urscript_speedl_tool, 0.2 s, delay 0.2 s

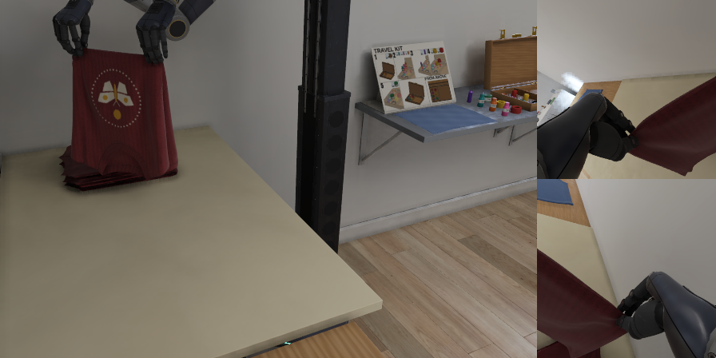R -516 278 1329, -2 100 -6, -34 -6 -94, 2, tips 14 33 125, 21 50 126, 4 50 126, -13 47 122, -28 49 109. L -300 277 1247, -1 100 -6, 34 6 94, 2, tips 18 -32 125, 21 -50 126, 2 -48 126, -13 -47 122, -28 -49 109. Base. Camera 1505, 0 45 89, 100 0 0

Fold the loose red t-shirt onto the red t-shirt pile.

speedl(in_tool([0.001, 0.001, 0.000, 0.00, 0.00, 0.00]), a=5) # right
rq_move(255) # right
set_thumb([0.000, 0.000, 0.000]) # right
set_index([0.000, 0.000, 0.000]) # right
set_middle([0.000, 0.000, 0.000]) # right
set_ring([0.000, 0.000, 0.000]) # right
set_little([0.000, 0.000, 0.000]) # right
speedl(in_tool([0.000, 0.000, 0.000, 0.00, 0.00, 0.00]), a=5) # left
rq_move(255) # left
set_thumb([0.000, 0.000, 0.000]) # left
set_index([0.000, 0.000, 0.000]) # left
set_middle([0.000, 0.000, 0.000]) # left
set_ring([0.000, 0.000, 0.000]) # left
set_little([0.000, 0.000, 0.000]) # left
set_base([0.017, 0.009, -0.24])
